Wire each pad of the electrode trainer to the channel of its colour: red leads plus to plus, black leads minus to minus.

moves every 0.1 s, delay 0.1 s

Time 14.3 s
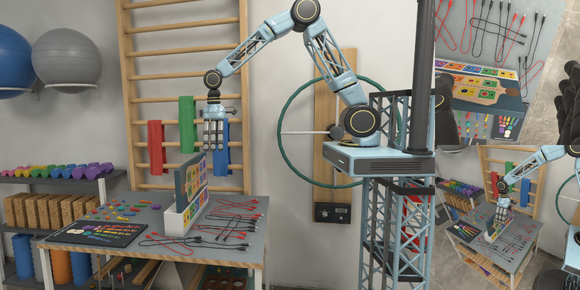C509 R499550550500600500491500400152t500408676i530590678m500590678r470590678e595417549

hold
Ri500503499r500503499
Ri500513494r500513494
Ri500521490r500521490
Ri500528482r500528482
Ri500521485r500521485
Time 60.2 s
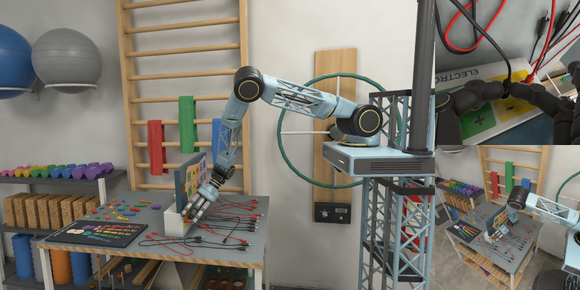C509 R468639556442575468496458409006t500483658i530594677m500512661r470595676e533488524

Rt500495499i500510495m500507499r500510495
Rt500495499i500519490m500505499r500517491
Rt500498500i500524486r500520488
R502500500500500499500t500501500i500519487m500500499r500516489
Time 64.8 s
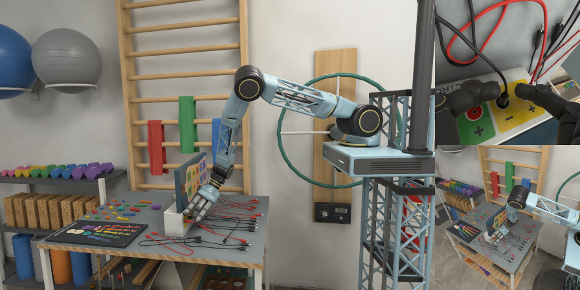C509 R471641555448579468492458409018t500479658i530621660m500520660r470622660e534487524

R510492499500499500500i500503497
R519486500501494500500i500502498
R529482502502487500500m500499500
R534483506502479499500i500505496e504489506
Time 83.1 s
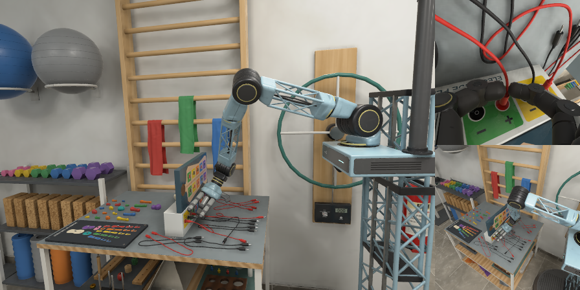C509 R474641565448579468492458409002t500486659i530625657m500511661r470624657e532490528

Rt500518487i500493506m500471478r500493506
Rt500519486i500493506m500469476r500492506
R497499501t500519488i500492506m500470478r500492506
R494498501t500518488i500492506r500492506
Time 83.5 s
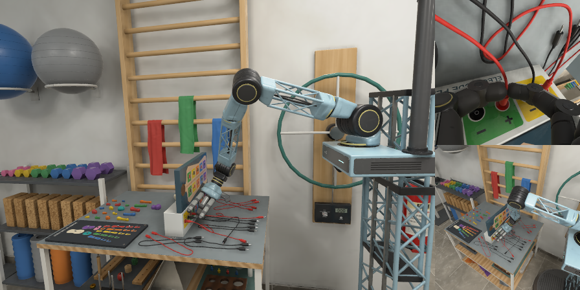C509 R474641565448579468492458409000t500487657i530618663m500509659r470616664e532490528

R491498502i500492506r500492505
R488499502i500492505r500492505
R487499502i500492505r500492505
R487498502t500518489r500492505
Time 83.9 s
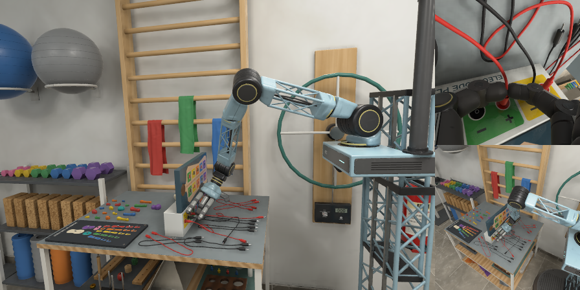C509 R473641566449580468492458409000t500487656i530608670m500509659r470607670e532490528

R489498501i500494503r500492505
hold
R493498501i500495502r500496502
R497498500i500495502
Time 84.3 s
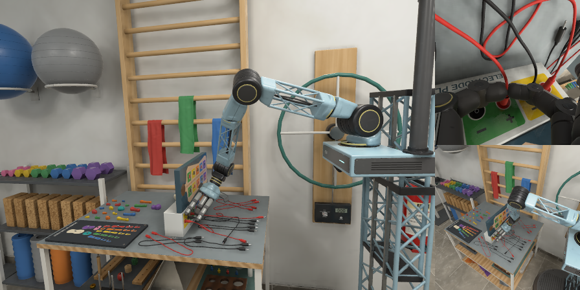C509 R472641566449580468492458409000t500488656i530601674m500509659r470599675e532490528

R500498500i500495502e500501497
R503498499
Ri500497501r500499500
R502499500
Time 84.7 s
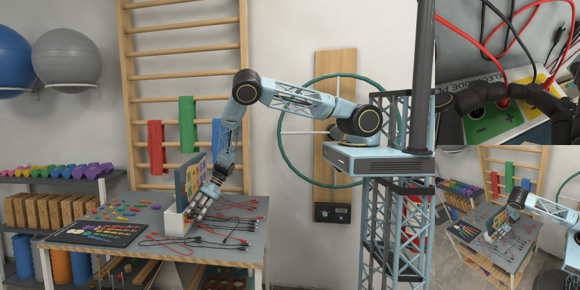C509 R473641566448579468492458409000t500487657i530596675m500508660r470597675e532490527

hold
Rr500498501
hold
Rt500516489i500503499m500473480r500501499
Rt500507495i500515493m500487490r500514493
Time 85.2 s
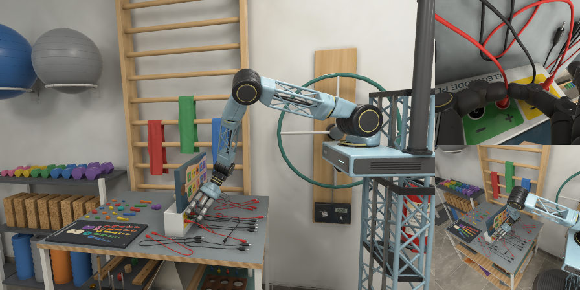C509 R473641566448579468492458409000t500487657i530594676m500508660r470595676e532490527

Rt500496500i500519490m500504499r500522487
Rt500492501i500521487m500510500r500522486
Rt500492501i500516489m500511500r500518486
Rt500493501i500513490m500509501
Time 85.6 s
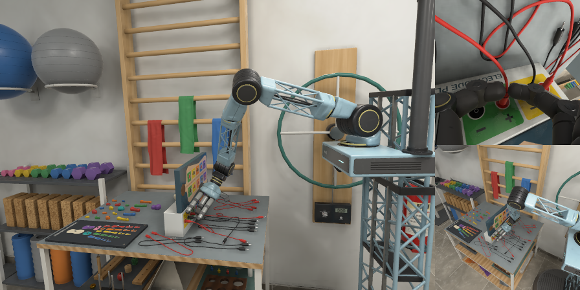C509 R473641566449579468492458409008t500483657i530614665m500514659r470616664e532490527

Rt500497501m500503501
Rt500499500
R503497499t500501500m500499500
R509493497500499500500m500499500
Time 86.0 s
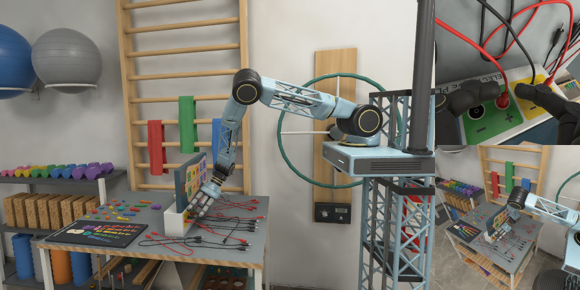C509 R473641566448579468492458409017t500478658i530624658m500519660r470625657e532489527

R519487493500495500500
R531483488501489500500
R538483482502482500500
R542490477503475499500
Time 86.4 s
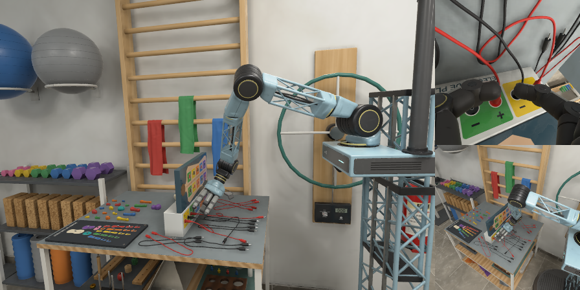C509 R483635562452580464501459409016t500479658i530624658m500518660r470625657e535483525

R541496474503470499500e503498488
R539500474503467499500e501502485
R535500474503465500500e501504483
R531500473503464500500
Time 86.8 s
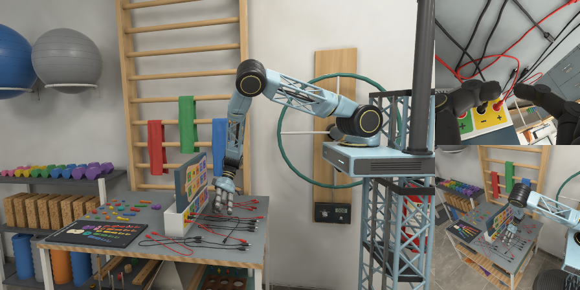C509 R499633551469582451538464415016t500479658i530624658m500518660r470625657e536482519

R525501475503464500500
R519500475503464501500
R515500476503464502500
R513500477503464502500
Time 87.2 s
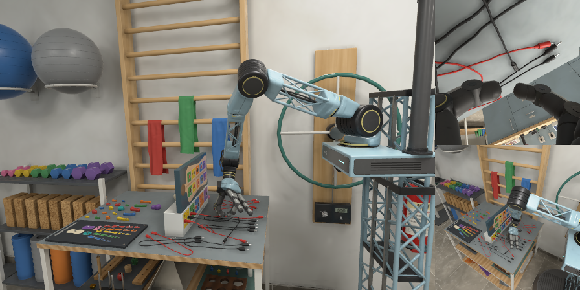C509 R509633541493584446575468442016t500480658i530624658m500518660r470625657e537483511

R511501478503463502500e505507470
R511501478503464503500
R511502477502464503500
R511503477502464503500
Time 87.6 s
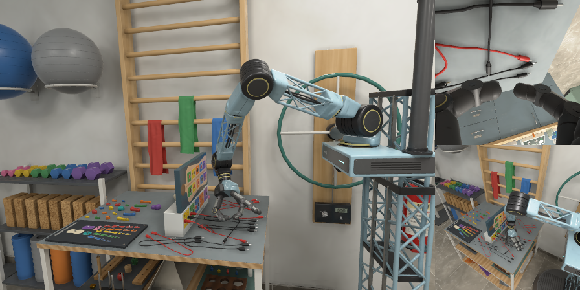C509 R514634533516586452595474484016t500480658i530624658m500518660r470625657e540485500

R510504478501464503500
R509504477501465503500
R508504478500465504500e512504469
R506504478500465504500e513504469
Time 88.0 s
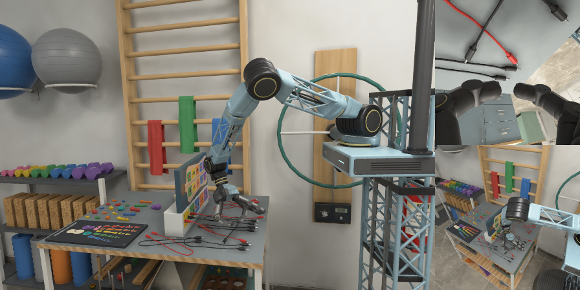C509 R519635524533588465592478532016t500480658i530624658m500518660r470625657e544486488

R504504478499465504500e514504470
R502504479499465503500
R501504480498464503500
R500504480498464503500
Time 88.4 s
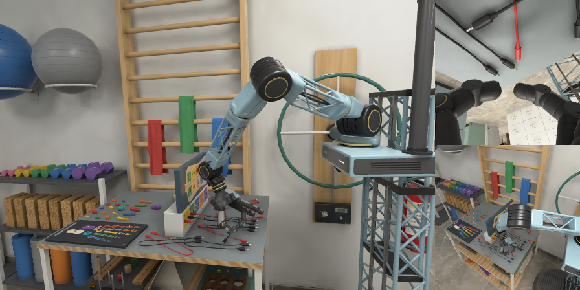C509 R520637517540589480571483569016t500480658i530624658m500518660r470625657e548487479

R500505481498467503500
R500506482498470502500
R499506486498476502500
R499505491499484501500
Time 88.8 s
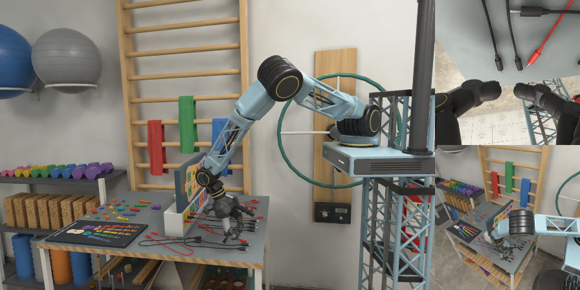C509 R520639509542591499527488595016t500480658i530624658m500518660r470625657e554488469

R500502495499492501500
R500501498500497500500
R500500500
hold
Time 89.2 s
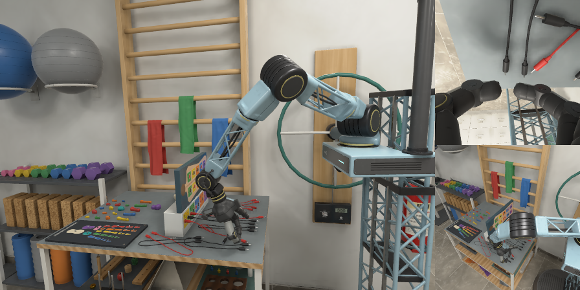C509 R520640507542591503517489598016t500480658i530624658m500518660r470625657e555488468

hold
R498504502499501497500
R495510504498502493500
R492519505498503490500
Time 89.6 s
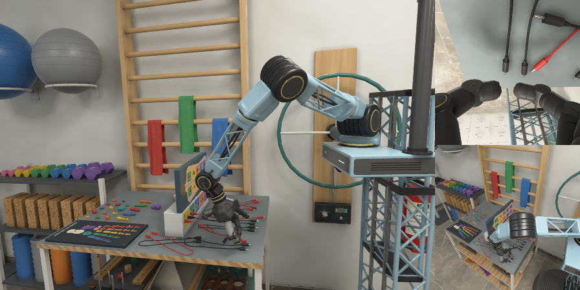C509 R520641507544590502517489598016t500480658i530624658m500518660r470625657e552492470

R492525505498503490500
R496525503
R499521501499501498500
R502514499
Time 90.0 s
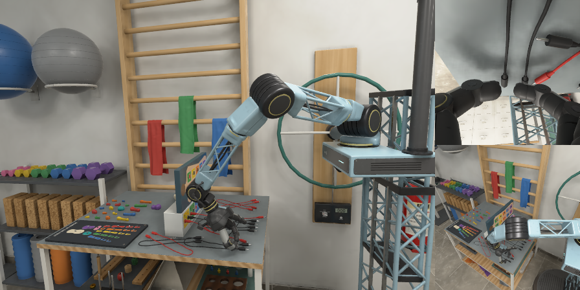C509 R517649509554584499519489598016t500480658i530624658m500518660r470625657e546502474

R505508499
R506504499
R508501499
R507502499
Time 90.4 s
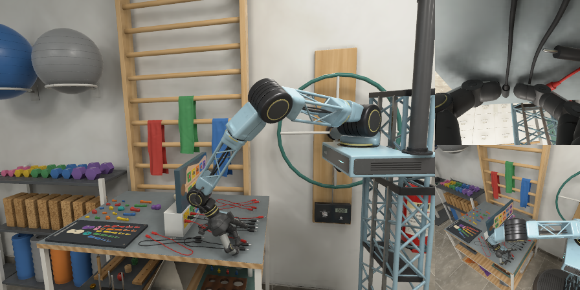C509 R519653508553584498519490598015t500480657i530624658m500518660r470625657e545505474

R505503499
R503503500
hold
Rt500498502
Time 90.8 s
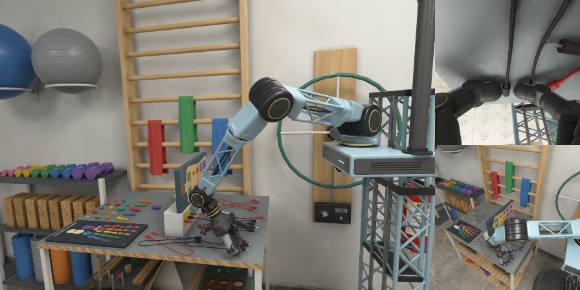C509 R520654508553585498519490598014t500481656i530624658m500518660r470625657e546504474

Rt500498503
hold
R503501500
R504500500t500497503
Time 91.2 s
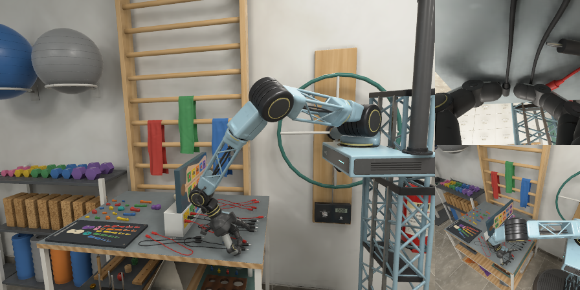C509 R520654508553585498519490598014t500481657i530624658m500518660r470625657e546504474

Rt500497503
R502502500
R501503500
Rt500502501m500496500
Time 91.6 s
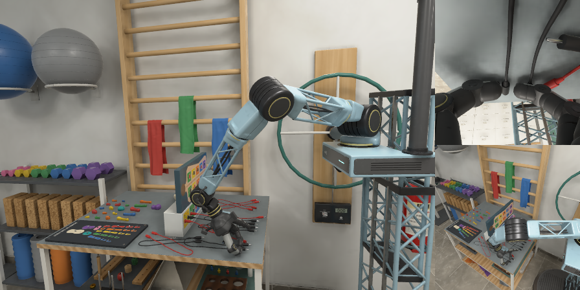C509 R521653508553585498519490598015t500480658i530624658m500518660r470625657e546504474

Rt500504500m500495500
R501503500m500495500
Rt500504500m500495500
Rm500495500
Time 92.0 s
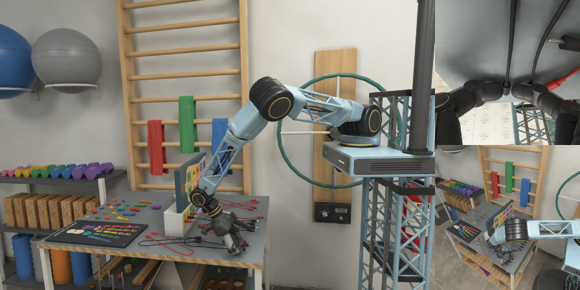C509 R521654508553585498519490598007t500483657i530624658m500514660r470625657e546504473

Rt500498501m500499500
Rt500499500i500499500m500497498r500498502
Rt500500499i500495504m500496497r500493506
R501500500i500493506
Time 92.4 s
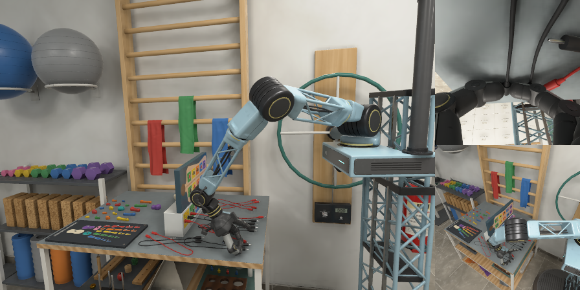C509 R521654508553585498519490598006t500483657i530623658m500512660r470625657e546504473

R501496500t500502500i500493506m500496498r500492506
R500492500i500493506r500492506
R500489500i500494505r500492506
R500490501t500503499m500497499r500492505
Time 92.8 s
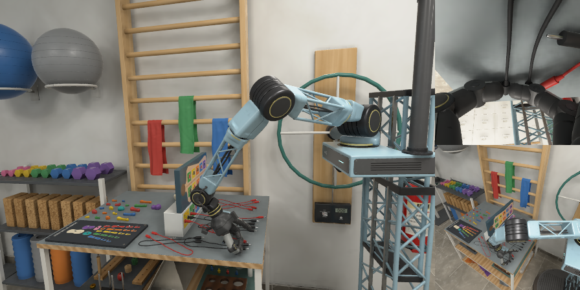C509 R522652508553585499519489598005t500483657i530616665m500511659r470616664e547503473

Rt500502499i500499500m500498500r500492505
Ri500502498r500496503
R500500500i500504497r500500501
Rt500502499i500507495r500502499
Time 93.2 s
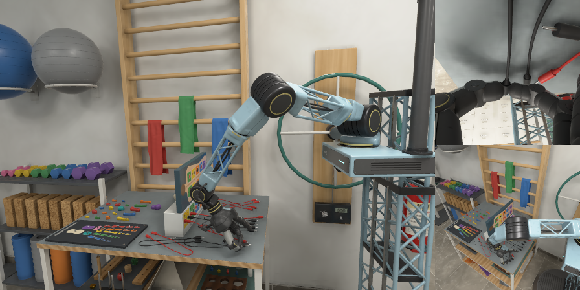C509 R522650508553585498519490598005t500483657i530609670m500511660r470607670e547501473

R500498500t500503499m500496498r500503498
R500491500500501500500t500506497m500492495
R499481501500502500500t500508496i500500499m500488494r500498501e506486497
R499464501501505500500i500497502m500488493r500496502
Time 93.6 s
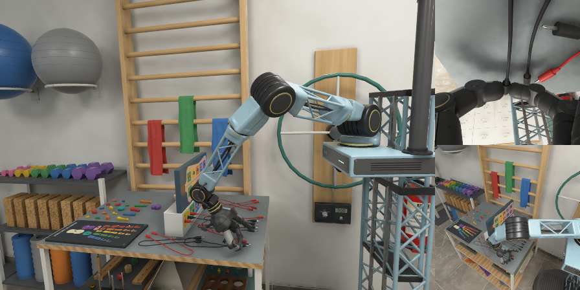C509 R521647508553585498520490597004t500484658i530616665m500511660r470610668e548498473

R498450502501510499500t500509495i500496503m500486492r500494503
R496441503502517499500t500510495i500492505r500494504
R494439505502523499500t500510494i500494504m500485491r500494503
R493439506502527498500i500498501m500484491r500496502
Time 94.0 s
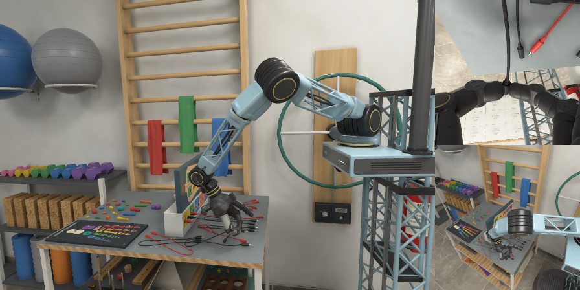C509 R521631508553585492533488594004t500484658i530611668m500511660r470604671e551487474

R493440506502528498500t500511493i500498501m500483490r500499500e510463516
R493443509502529497500i500499500r500503498
R493446512502530497500t500512493m500482489r500504498
R493452518502532497500i500499500m500481488
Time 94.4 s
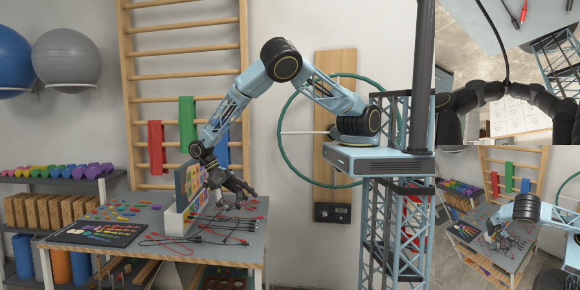C509 R517604511547584474569484571004t500484658i530606671m500511661r470602672e557467482

R494457523501533496500t500513492m500480488r500502499
R495460525501533496500m500480487
R495461527501534496500e506477520
R494461527500534496500t500514491i500499501m500478486e508478518
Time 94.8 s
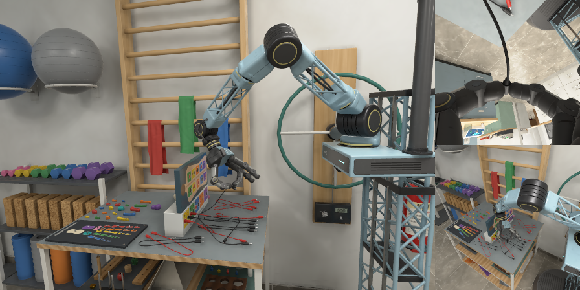C509 R515586520534583457592479532004t500484658i530605671m500511661r470605671e560456491

R495462527500534496500
R495465527500533496500t500515490i500498501m500477485r500499501
R495470528499533496500
R495486530499533496500t500516490i500498501m500476484r500497501
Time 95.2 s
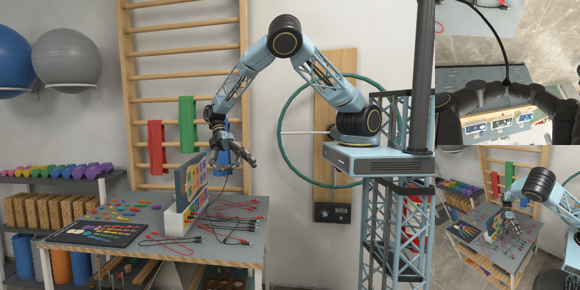C509 R512572530515582445595473486004t500484658i530604672m500511661r470605671e564447498

R495503533498534497500e494500514
R496518535498534497500t500516489i500498501m500475482r500497501
R497526536498534497500
R497530537498534497500t500517488i500497501m500473481r500498501
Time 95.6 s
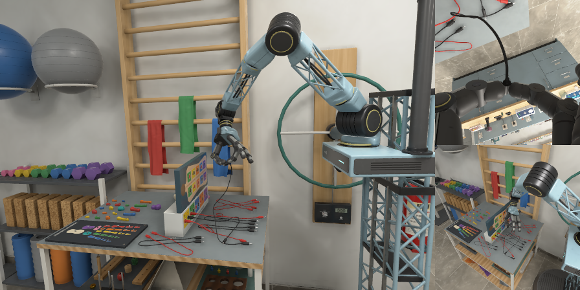C509 R510572541494581441580469449004t500484658i530603672m500512661r470601673e562448503

R497531538498534498500
R497531537498533498500t500518488i500498501m500472480r500498501e481517515
R496532536498533499500e481520514
R495536533497531499500t500519487i500498501m500471479r500498502e479523514
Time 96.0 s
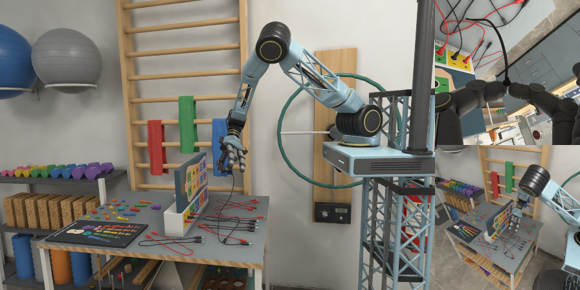C509 R508586558468579448543463417004t500484658i530600674m500511661r470600674e553456511

R494542531498529499500e478528515
R491550526498524500500t500519486i500497502m500470477r500497502e474535513
R489557521499521500500e473542512
R486561517499518500500e473547512
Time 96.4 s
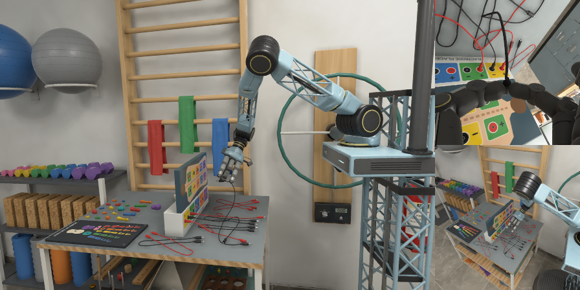C509 R505600569453578459512459409004t500485658i530598674m500512661r470598675e545465516

R483561513499515501500e475548510
R475558506500510501500t500520485i500498501m500469476r500498500e478548506
R466554501500506501500e482545502
R461545498e486539501
